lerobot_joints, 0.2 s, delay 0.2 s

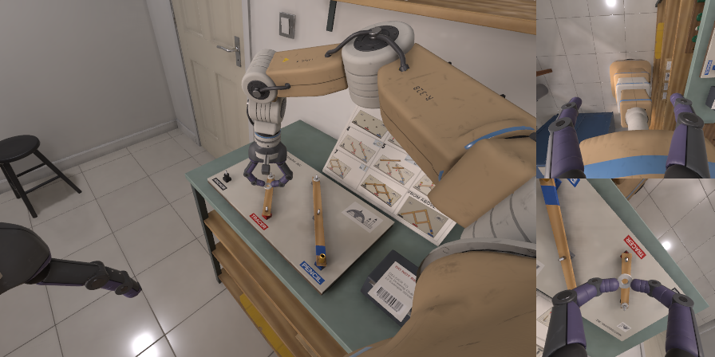R joints 100 35 -119 67 -71 15 78, 474 -385 140, 1 -1 -100, 71 70 0, 14, tips 0 -17 130, 0 14 131. L joints 128 2 -89 104 -82 37 -74, 283 48 351, -1 0 -100, 0 -100 0, 126, tips 0 75 146, 0 -74 147. Torso joints 578. Base. Head -40 42. Camera 83 -56 634, 56 -48 -67, -64 -77 0
{"right_j1.pos": 99.8, "right_j2.pos": 35.0, "right_j3.pos": -118.8, "right_j4.pos": 66.5, "right_j5.pos": -70.9, "right_j6.pos": 15.4, "right_j7.pos": 77.8, "right_grip.pos": 11, "right_thumb_x.pos": 0.0, "right_thumb_y.pos": -16.7, "right_thumb_z.pos": 129.8, "right_index_x.pos": 0.0, "right_index_y.pos": 14.3, "right_index_z.pos": 131.0, "left_j1.pos": 128.0, "left_j2.pos": 1.6, "left_j3.pos": -88.8, "left_j4.pos": 104.4, "left_j5.pos": -81.6, "left_j6.pos": 37.1, "left_j7.pos": -74.0, "left_grip.pos": 100, "left_thumb_x.pos": 0.0, "left_thumb_y.pos": 74.5, "left_thumb_z.pos": 146.0, "left_index_x.pos": 0.0, "left_index_y.pos": -74.0, "left_index_z.pos": 146.6, "t1.pos": 578.4, "forward.pos": 0.0, "left.pos": 0.0, "turn_left.pos": 0.0, "pan.pos": -40.1, "tilt.pos": 42.1}

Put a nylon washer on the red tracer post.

{"right_j1.pos": 96.2, "right_j2.pos": 34.7, "right_j3.pos": -118.6, "right_j4.pos": 65.0, "right_j5.pos": -67.8, "right_j6.pos": 14.3, "right_j7.pos": 77.5, "right_grip.pos": 0, "right_thumb_x.pos": 0.0, "right_thumb_y.pos": -13.5, "right_thumb_z.pos": 128.1, "right_index_x.pos": 0.0, "right_index_y.pos": 9.8, "right_index_z.pos": 128.3, "left_j1.pos": 128.0, "left_j2.pos": 1.6, "left_j3.pos": -89.0, "left_j4.pos": 104.0, "left_j5.pos": -81.6, "left_j6.pos": 37.1, "left_j7.pos": -74.3, "left_grip.pos": 100, "left_thumb_x.pos": 0.0, "left_thumb_y.pos": 74.6, "left_thumb_z.pos": 146.0, "left_index_x.pos": 0.0, "left_index_y.pos": -74.0, "left_index_z.pos": 146.6, "t1.pos": 578.4, "forward.pos": 0.0, "left.pos": 0.0, "turn_left.pos": 0.0, "pan.pos": -40.0, "tilt.pos": 42.1}
